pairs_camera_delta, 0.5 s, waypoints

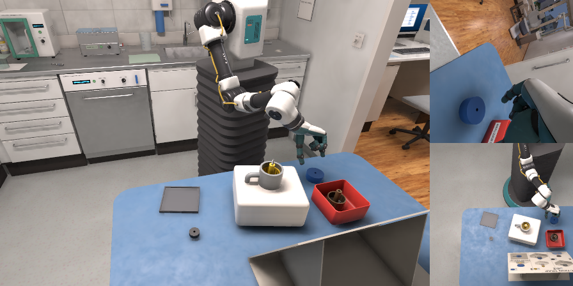R 332 48 892, 21 96 17, 91 -26 33, 50, tips 15 2 125, 15 91 126, 7 43 74, -10 40 66, -22 39 60. Base. Camera 623, 2 -84 -55

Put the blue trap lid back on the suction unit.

position x=+26 y=+38 z=+33 rotation rx=-8.7 ry=-8.7 rz=-8.5 grip=+1 thumb thumb_x=-1 thumb_y=+0 thumb_z=+0 middle middle_x=+0 middle_y=+0 middle_z=+0 ring ring_x=+0 ring_y=+0 ring_z=+0 little little_x=+1 little_y=+0 little_z=-1
